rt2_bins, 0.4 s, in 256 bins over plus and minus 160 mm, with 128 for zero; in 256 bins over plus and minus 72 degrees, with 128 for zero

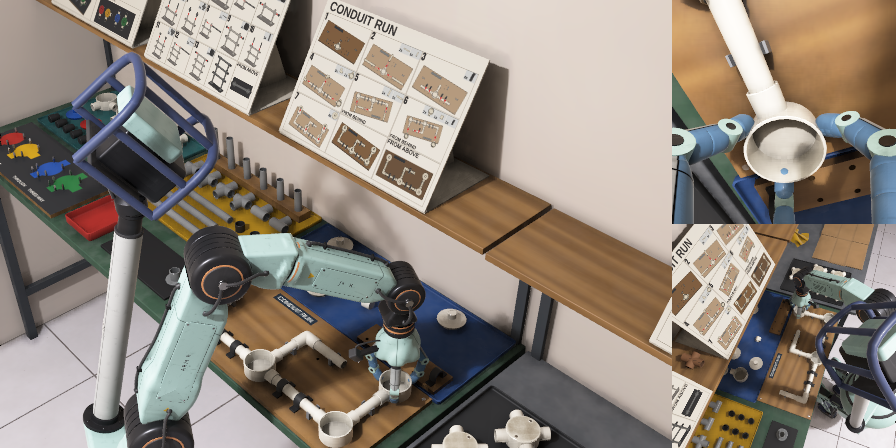R 452 -31 36, 0 1 -100, 46 89 1, 58, tips 0 -36 145, 32 19 146, -32 19 146. Base. Camera -88 -1115 1294, 29 76 -58, 93 -36 0

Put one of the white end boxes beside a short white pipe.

0 121 125 128 128 128 128 178 128 128 128 128 128 128 128 128 128 128 128 128
